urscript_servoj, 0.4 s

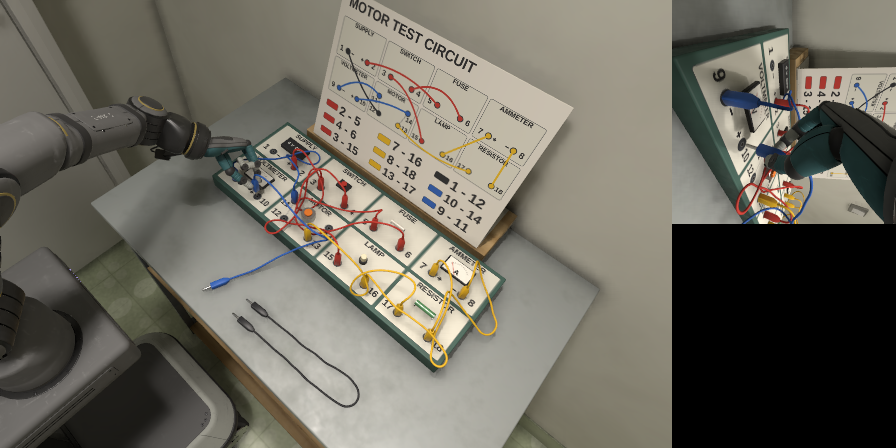R joints 40 22 57 115 -90 57 56, 516 -50 82, 0 -68 -73, 100 -1 0, 2, tips 14 29 105, 13 49 105, 6 37 53. Torso joints 427. Base. Camera 219 -493 744, 42 33 -84, 67 -74 4
servoj([0.6903, 0.3870, 0.9917, 2.0117, -1.5733, 0.9869, 0.9733])
rq_move(250)
set_thumb([0.014, 0.029, 0.105])
set_index([0.013, 0.049, 0.105])
set_middle([0.006, 0.037, 0.053])
set_torso([0.427])
set_base([0.000, 0.000, 0.0000])

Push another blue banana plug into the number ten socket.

servoj([0.6602, 0.4130, 0.9751, 2.0004, -1.5892, 1.0253, 0.9584])
rq_move(253)
set_thumb([0.014, 0.038, 0.102])
set_index([0.015, 0.040, 0.102])
set_base([0.000, 0.000, -0.0001])
